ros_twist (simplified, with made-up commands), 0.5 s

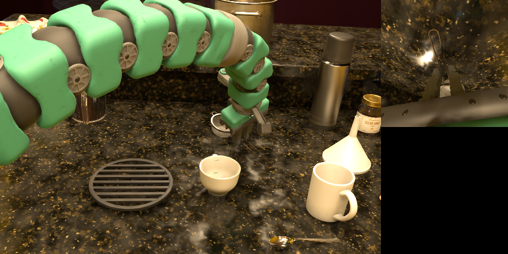R 695 -427 951, 39 -3 -92, -56 78 -27, 17. Camera -189 -297 1461, 88 0 -48, 2 -100 4

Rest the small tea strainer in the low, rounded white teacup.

twist: {linear: {x: -0.141, y: 0.020, z: 0.130}, angular: {x: -0.09, y: 0.14, z: -0.11}}
gripper: {position: 0.000}
